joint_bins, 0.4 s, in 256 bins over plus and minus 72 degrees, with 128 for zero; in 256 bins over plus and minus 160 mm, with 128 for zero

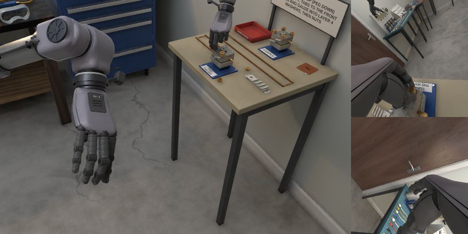R joints -17 26 135 159 94 -157, 338 -367 291, -13 -48 -87, 90 -42 10, 96, tips 15 -12 123, 26 105 124, 5 106 125, -16 106 122, -40 102 103. L joints -24 52 81 96 -66 -108, 218 494 104, 1 1 -100, -16 99 1, 10, tips 14 -35 124, 22 -60 125, 5 -59 124, -12 -42 56, -28 -39 51. Torso joints 734. Base. Camera 700 -662 797, -37 65 -66, 86 52 3

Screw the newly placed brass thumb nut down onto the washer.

128 128 128 128 128 128 255 128 128 128 128 128 128 128 128 128 128 128 128 128 128 128 152 107 122 73 72 66 0 128 128 128 128 128 128 128 128 128 128 128 128 128 128 128 128 128 128 128
